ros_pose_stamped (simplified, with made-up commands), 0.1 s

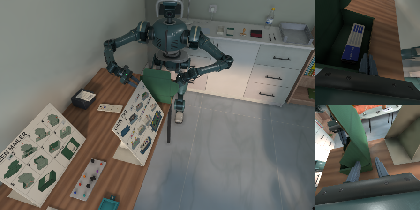R 570 -97 128, -1 82 -57, 100 1 0, 42. L 440 100 60, 0 -77 -64, -100 -1 1, 2. Base. Camera 1690 354 1048, -71 -20 -68, -26 97 -1
right_pose: {position: {x: 0.5704, y: -0.0971, z: 0.1280}, orientation: {x: -0.623, y: -0.629, z: -0.326, w: 0.332}}
right_gripper: {position: 0.0415}
left_pose: {position: {x: 0.4403, y: 0.0995, z: 0.0604}, orientation: {x: 0.644, y: -0.638, z: 0.298, w: 0.300}}
left_gripper: {position: 0.0024}
base: {forward: 0.0000, left: 0.0000, turn_left: 0.000}

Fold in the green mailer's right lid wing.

right_pose: {position: {x: 0.5659, y: -0.0744, z: 0.1275}, orientation: {x: -0.623, y: -0.629, z: -0.326, w: 0.332}}
right_gripper: {position: 0.0375}
left_pose: {position: {x: 0.4402, y: 0.0987, z: 0.0579}, orientation: {x: 0.645, y: -0.639, z: 0.294, w: 0.299}}
left_gripper: {position: 0.0000}
base: {forward: 0.0001, left: -0.0001, turn_left: 0.000}
